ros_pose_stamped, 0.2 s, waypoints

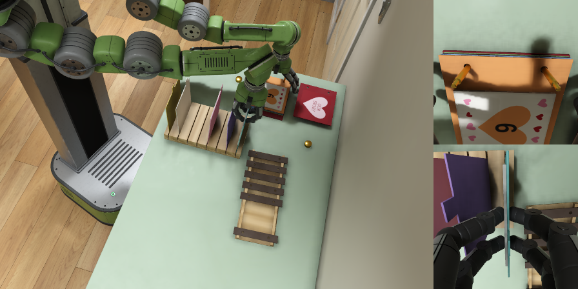R 588 163 161, -3 -1 -100, 94 35 -3, 0, tips 18 -6 146, 18 9 146, -18 8 146, -18 -6 146. L 544 443 19, 0 0 -100, 94 34 0, 126, tips 18 88 138, 18 -87 138, -18 -87 138, -18 87 138. Base. Camera 904 -541 1219, -26 45 -85, 81 58 6
right_pose: {position: {x: 0.5880, y: 0.1630, z: 0.1614}, orientation: {x: -0.572, y: -0.820, z: 0.013, w: 0.011}}
right_gripper: {position: 0.0000}
right_thumb: {thumb_x: 0.0184, thumb_y: -0.0060, thumb_z: 0.1456}
right_index: {index_x: 0.0184, index_y: 0.0085, index_z: 0.1457}
right_middle: {middle_x: -0.0184, middle_y: 0.0082, middle_z: 0.1459}
right_ring: {ring_x: -0.0184, ring_y: -0.0062, ring_z: 0.1458}
left_pose: {position: {x: 0.5445, y: 0.4432, z: 0.0192}, orientation: {x: -0.575, y: -0.818, z: 0.001, w: 0.002}}
left_gripper: {position: 0.1261}
left_thumb: {thumb_x: 0.0183, thumb_y: 0.0884, thumb_z: 0.1377}
left_index: {index_x: 0.0184, index_y: -0.0871, index_z: 0.1384}
left_middle: {middle_x: -0.0184, middle_y: -0.0871, middle_z: 0.1383}
left_ring: {ring_x: -0.0184, ring_y: 0.0867, ring_z: 0.1383}
base: {forward: 0.0000, left: 0.0000, turn_left: 0.000}

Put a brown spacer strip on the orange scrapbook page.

right_pose: {position: {x: 0.5872, y: 0.1621, z: 0.1620}, orientation: {x: -0.572, y: -0.820, z: 0.013, w: 0.011}}
right_thumb: {thumb_x: 0.0184, thumb_y: 0.0169, thumb_z: 0.1314}
right_index: {index_x: 0.0184, index_y: -0.0251, index_z: 0.1235}
right_middle: {middle_x: -0.0184, middle_y: -0.0255, middle_z: 0.1233}
right_ring: {ring_x: -0.0184, ring_y: 0.0268, ring_z: 0.1229}
left_pose: {position: {x: 0.5443, y: 0.4431, z: 0.0194}, orientation: {x: -0.575, y: -0.818, z: 0.001, w: 0.002}}
left_thumb: {thumb_x: 0.0183, thumb_y: 0.0887, thumb_z: 0.1374}
left_index: {index_x: 0.0184, index_y: -0.0881, index_z: 0.1376}
left_middle: {middle_x: -0.0184, middle_y: -0.0873, middle_z: 0.1384}
left_ring: {ring_x: -0.0184, ring_y: 0.0878, ring_z: 0.1375}
base: {forward: -0.0001, left: 0.0000, turn_left: 0.000}
